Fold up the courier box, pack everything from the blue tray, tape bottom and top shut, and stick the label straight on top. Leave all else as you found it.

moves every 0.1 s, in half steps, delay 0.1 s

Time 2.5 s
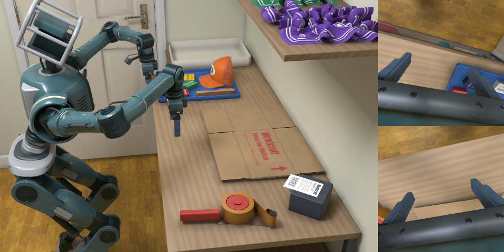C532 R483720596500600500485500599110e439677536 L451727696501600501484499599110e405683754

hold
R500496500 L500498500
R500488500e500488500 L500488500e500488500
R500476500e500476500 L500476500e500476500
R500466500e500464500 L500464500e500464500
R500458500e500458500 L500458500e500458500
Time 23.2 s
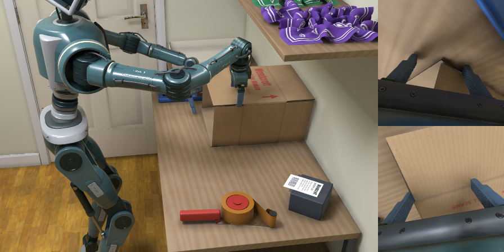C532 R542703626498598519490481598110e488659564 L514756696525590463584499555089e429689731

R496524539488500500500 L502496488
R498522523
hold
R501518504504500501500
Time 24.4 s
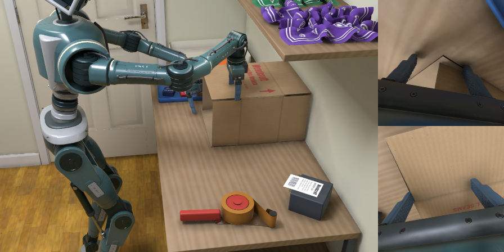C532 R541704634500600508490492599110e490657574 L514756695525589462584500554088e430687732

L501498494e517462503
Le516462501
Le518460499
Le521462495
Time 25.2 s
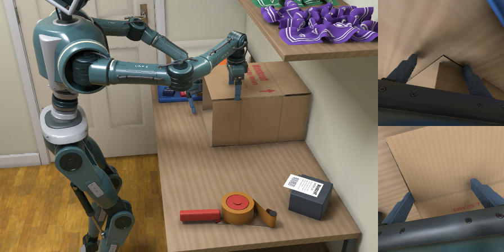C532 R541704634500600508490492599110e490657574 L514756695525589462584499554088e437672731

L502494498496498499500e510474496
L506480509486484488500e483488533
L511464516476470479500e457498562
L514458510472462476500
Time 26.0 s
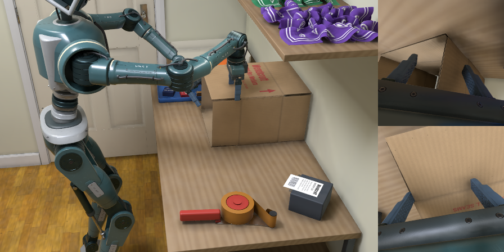C532 R541704634500600508490492599110e490657574 L518744695562567459556498583088e430662743

L516468487481462469500
L517472493486462466500e514496486
L517472493488462463500e499528496
L515474495488460463500e492554499
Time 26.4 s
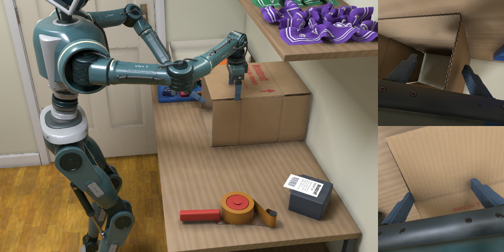C532 R541704634500600508490492599110e490657574 L521737693586544473532498595088e432661741

L514476498488460463500e489570496
L512478496492462461500e486584488
L510480496496464460500e492584475
L506484497498464460500e505576457
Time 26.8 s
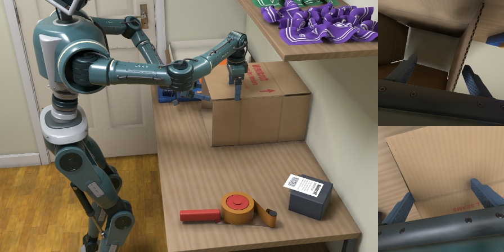C532 R541704634500600508490492599110e490657574 L522733692598521493508499600088e430673740

L504488497500468464500
L502494498500480478500
hold
hold
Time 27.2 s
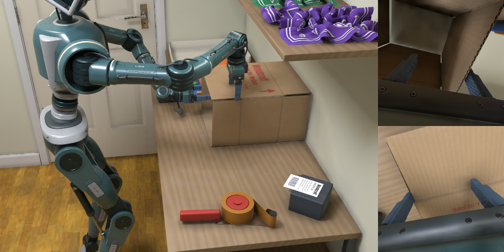C532 R541704634500600508490492599110e490657574 L523730691599500511489500599088e431685732

hold
hold
hold
L504504499
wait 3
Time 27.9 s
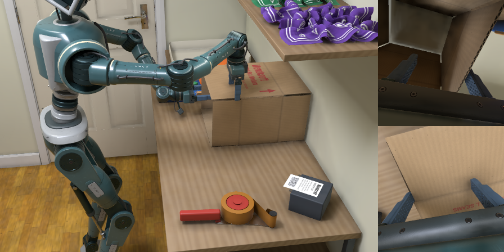C532 R541704634500600508490492599110e490657574 L523731691599500511489500599088e431685731

L502502500500500500460
L502502500500500500460
L502502500500500500460
L502502500500500500460
L502500500500500500460
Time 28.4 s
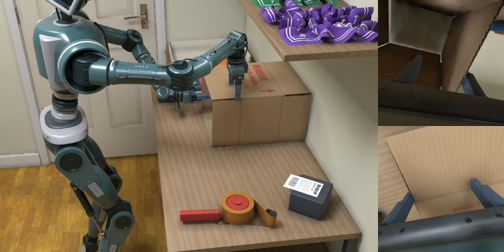C532 R541704634500600508490492599110e490657574 L523731692599500511489500599062e431686731

L502500498500502500460
L502500498500502500460
L501500496500502500460
L503500493500502500465
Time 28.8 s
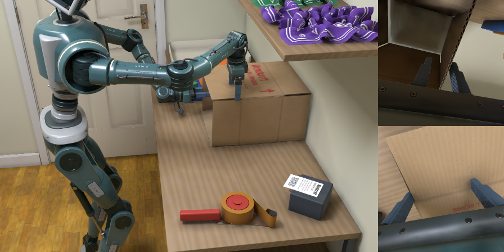C532 R541704634500600508490492599110e490657574 L523731692599500511489500599031e431685732

hold
L503498491498502500500
hold
L501502482
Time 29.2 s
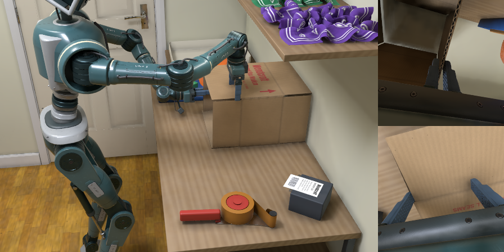C532 R541704634500600507490493599110e490657574 L523731694599500514486499599009e431685732

L502502486
L500502490
L501502494
L501502494
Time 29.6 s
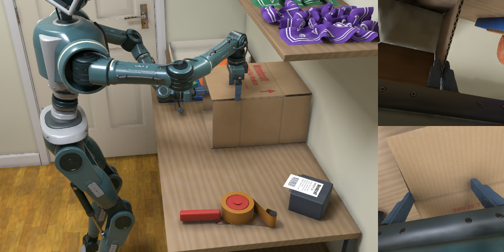C532 R541704633500600507490493599110e490657574 L522731697599500516484500599004e430686733

L501502494
L500502498
L501502504
L501502508
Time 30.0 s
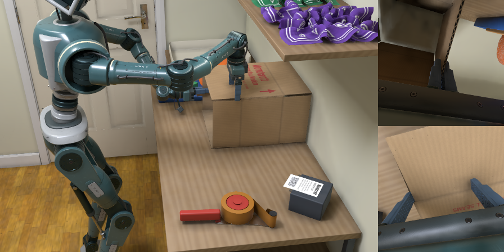C532 R541704634500600508490492599110e490657574 L522731698599500512488500599003e429685735

L500502512
L500502512
L500502512
hold
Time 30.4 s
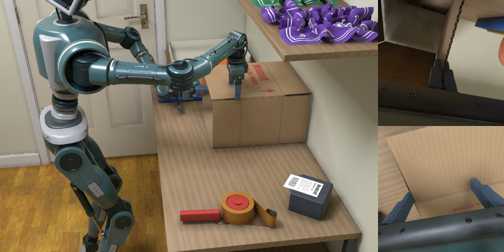C532 R541704634500600508490492599110e490657574 L522731699600500509491501600003e428684736

L501502508
hold
R495510493504500501460
R478484475506500499460e494492448
R458460456505500493460
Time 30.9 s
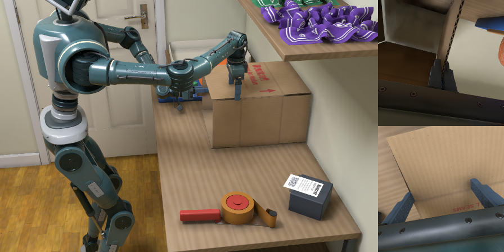C532 R540704634500600508489492599110e490657574 L522731699600500509491501600003e428684737

R438452443505500483500
R422470444502500477500
R415494449498502476500
R416516459494502475462
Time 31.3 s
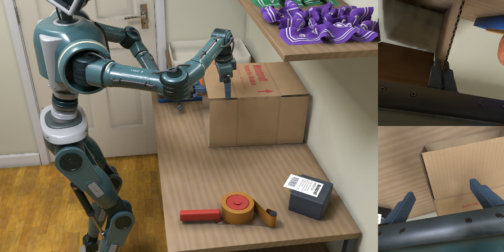C532 R529696624511599512488490599102e485655553 L522731700600500510490500600003e428684737

R420540468490504473500
R429562477490504473500
R451582486492502475500
R474592492496502474500e488530486
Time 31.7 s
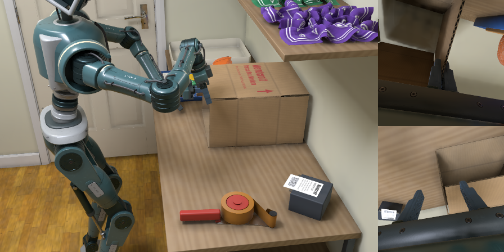C532 R513703617531595506489497599066e478658540 L522731700600500510490500600003e428684737

R489600498500502476500
R498604498502500475500
R502602500502500473500
R504588499503500467500
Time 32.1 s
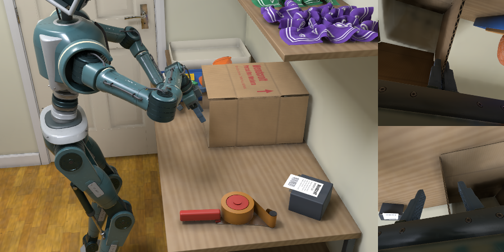C532 R509723616548588505490500599064e476667538 L522731700600500510490500600003e428684737

R508558501505500455500
R510530500505498442500
R512512502506498436500e490546512
R514504502506500436500e493544517
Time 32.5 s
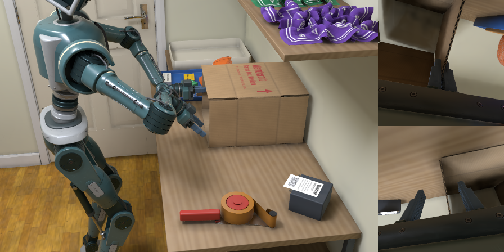C532 R510737616572569507490500599064e473678539 L522731700600500510490500600003e428684737

R517496503506500436500e492548524
R519486503506500436500e492544526
R523474502506500436500e496538527
R531468505507500442500e500528526
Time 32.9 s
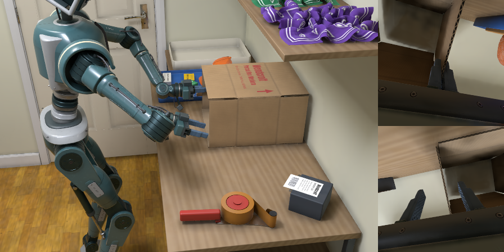C532 R513737616595530509490500599064e472687544 L522731700600500510490500600003e428684737

R546474507504500461500e505512521
R562480506501500480500e510494515
R572488507e514486510
R566492508e513488508
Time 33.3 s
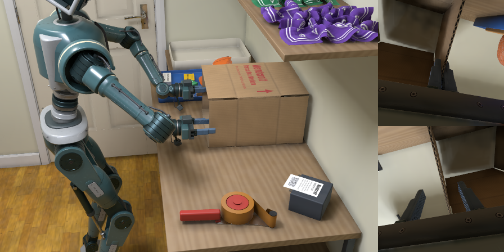C532 R524731617600500510490500600064e473689549 L522731700600500510490500600003e428684737

R539498504e509492507
Re502496500
R500500500
hold
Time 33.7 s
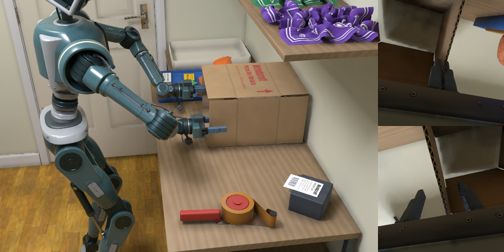C532 R531731618599500510490500599064e474688550 L522731700600500510490500600003e428684737

R500500500500500500460
R500502500500500500460
R500502500500500500460
R500500502500500500460
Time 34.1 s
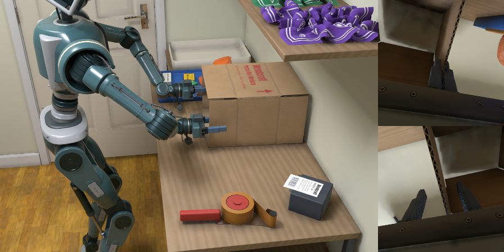C532 R531731618599500510490500599050e474688550 L522731700600500510490500600003e428684737

R500500502500500500460
R500500500500500500463
hold
hold
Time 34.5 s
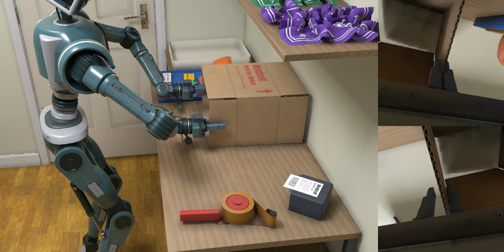C532 R531730618599500510490500599019e474688550 L522731700600500510490500600003e428684737

hold
hold
hold
hold
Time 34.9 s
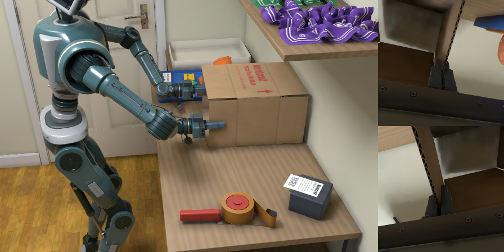C532 R531730619599500511489500599003e474688550 L522731700600500510490499600003e428684737

R502500498 L501502504
R502500502500500500500 L497502509 B500500498
R503500508 L494502515498496500500 B500500495
R503500516500498500500 L491502520498494500500e497496507 B500500491
R504500522500496500500 L488502526498492500500 B500500488
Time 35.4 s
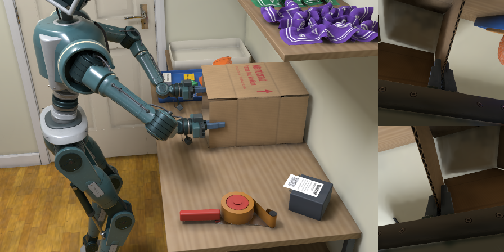C532 R531730619599500511489500599003e474689550 L522731700600500509491500600003e428684737

R505500528498496500500 L487502531500492500500 B499501486
R504500532498496500500 L484502535498490500500 B499501484
R503500538498494500500 L481502540498490500500 B500500481
R504502540500492500500 L479500545498490502500 B500500479
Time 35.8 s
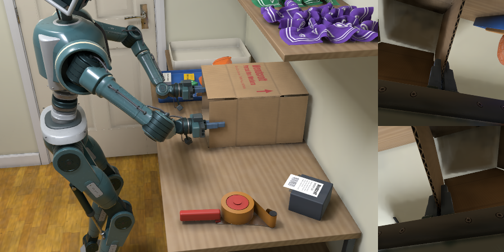C532 R530730619599500511489500599003e471690549 L522731700600500510490500600003e430683738

R505502542500492500500e512500526 L479500546500488500500e484492522 B500500478
R504502544498492500500e513500530 L479502548498488500500 B500501477
R506500546498492500500e512502530 L478500549498488500500 B500501476
R506502546498492501500e510506528 L478502550498488501500 B500500476
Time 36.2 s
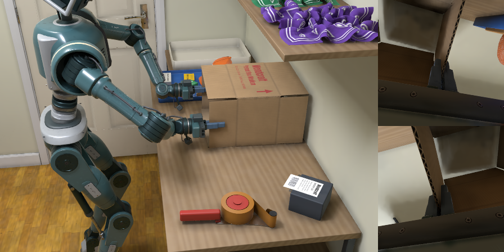C532 R531730619599500511489500599003e467690549 L522731700600500509491500600003e434681740

R505502544500492500500e510506528 L479502548500488500500 B500500477
R504502541500494500500 L481502546500490500500 B500500478
R504502539498494501500 L481500544498490501500 B500501480
R504502537498494501500 L483500542498490501500 B500500481
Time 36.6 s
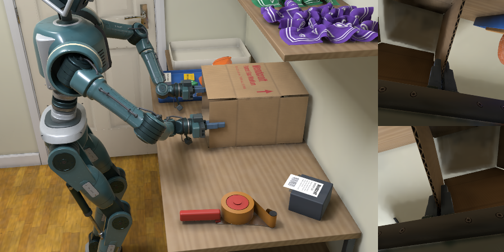C532 R530730619599500511489499599003e465691549 L522731700600500509491499600003e436681741

R505502530498496501500 L486500537498490501500 B500500483
R505502524498496501500 L489500532498492501500 B500500486
R503502518497498499500 L491502525498492501500 B500501489
R503502512497500499500 L493502520 B500500492
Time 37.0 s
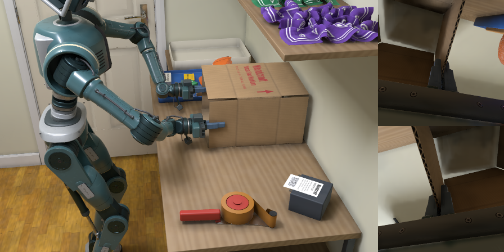C532 R531730619599500511489499599003e462692548 L522731700600500509491499600003e438680742

R502502506 L497502514 B500500495
hold
hold
R500500500500500500500 L500500500500500500500
E509501
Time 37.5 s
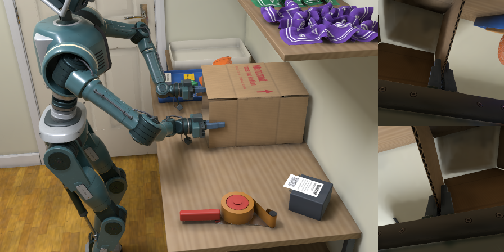C532 R530730619599500511489499599003e461693549 L522731700600500509491499600003e439680742

E530504
E552507
E558508
E544506
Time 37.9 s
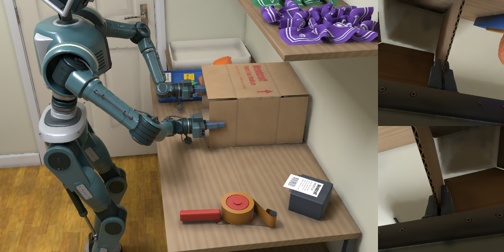C532 R531730619599500511489499599003e461693549 L522731700600500509491499600003e439680742

hold
hold
hold
hold
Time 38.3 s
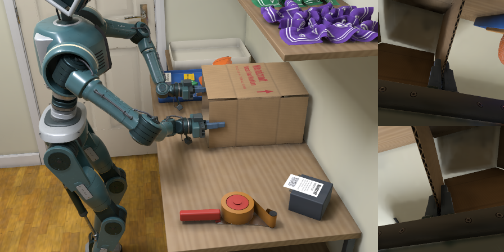C532 R531730619599500511489499599003e461693549 L522731700600500509491499600003e439680742

hold
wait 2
Le481520507
Le462538514
L500500502e452548514
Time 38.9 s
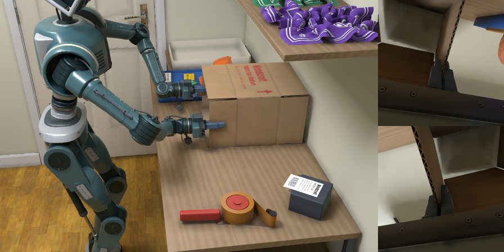C532 R531730619599500511489499599003e461693549 L522731699600500509491499600003e435684743

Le451548510
Le452546506
L501500504e454546501
Le455546497
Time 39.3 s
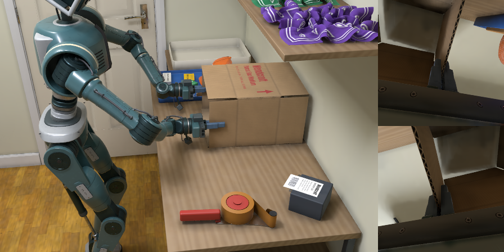C532 R530730619599500511489499599003e461692549 L522731699600500509491499600003e428691745

Le454546493
Le456546489
L498500502e455546485
L499500504e454548479
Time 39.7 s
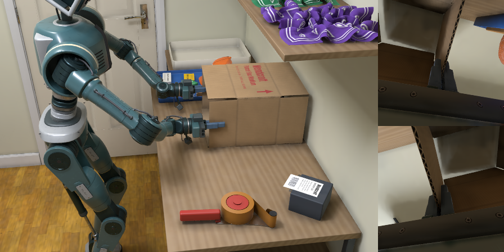C532 R530730619599500511489499599003e461692549 L522731699600501508492499600003e419701744

Le455548473
Le457548468
Le458548462
L499500504500496500500e457548456
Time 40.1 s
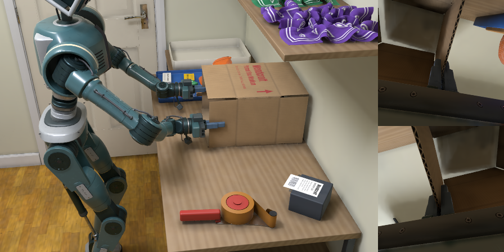C532 R530730619599500512488499599003e461693549 L522731699600501507493499600003e409710739

Le458546450
Le460546441
L501500504e461544435
Le465540431
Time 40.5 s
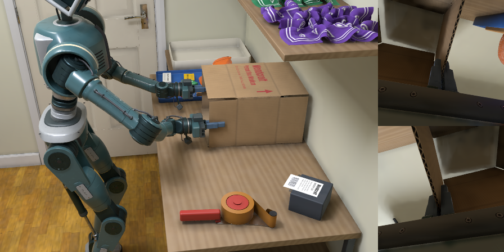C532 R530730619599500512488499599003e461692549 L522731699600501507493499600003e400719730

L499500506e470538426
Le473534419
L499502506e479528416
Le485522419
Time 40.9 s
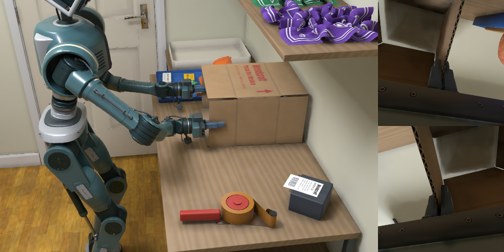C532 R530730620599500512488499599003e461692549 L522731699600500507493499600003e392728712

R501502496 Le490518425
Le495512440
hold
hold
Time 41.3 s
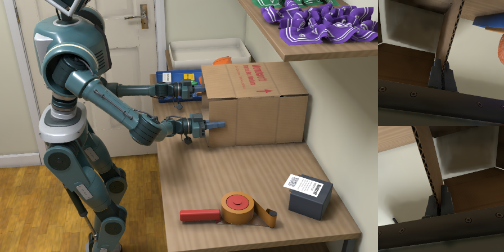C532 R530730620599500512488499599003e461693549 L522731699600500507493499600003e391730701

hold
L501502504498494500540
L501502504498494500540
L500500500500496500540
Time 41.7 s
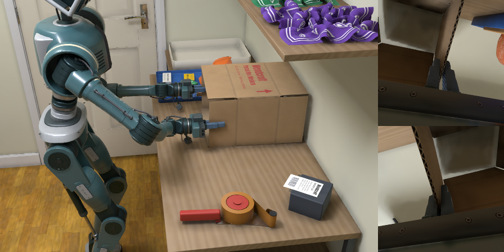C532 R531730619599500512488498599003e461693549 L522731700600500508492499600016e391730700

L502498498500498500540
L502498498500500500540
L502498498500500500540
L502498498500500500540
